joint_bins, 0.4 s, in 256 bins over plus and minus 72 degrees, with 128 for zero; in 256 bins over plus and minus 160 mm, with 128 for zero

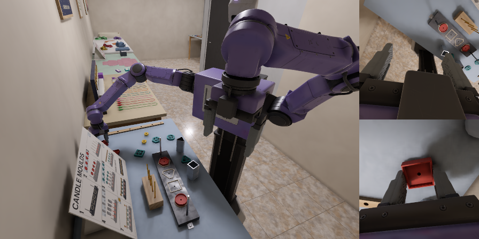R joints 110 64 31 71 97 65 -111, 493 -554 20, 0 0 -100, 100 -4 0, 49. L joints 151 29 47 77 2 -123 74, 505 216 469, 0 0 -100, 0 -100 0, 94. Torso joints 767. Base. Camera 826 343 718, -65 -55 -52, -66 75 3

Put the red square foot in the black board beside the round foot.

150 135 121 150 112 136 145 115 128 128 128 128 128 128 128 255 128 128 128 128
